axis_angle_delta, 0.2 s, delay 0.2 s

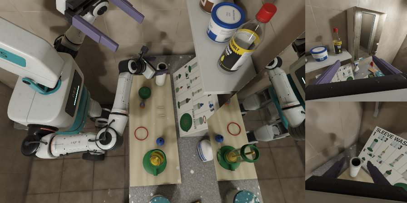R 530 221 227, 54 52 -66, 69 -72 0, 88. L 421 28 669, 85 -43 -32, -38 -90 19, 128. Base. Camera 497 -325 1048, 1 38 -93, 100 6 3

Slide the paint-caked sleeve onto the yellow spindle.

right position: 1.6 1.2 -2.9; rotation: 0.08 -0.29 -0.95 0.1
left position: 0.0 0.0 0.0
base: 0.0 0.0 0.0
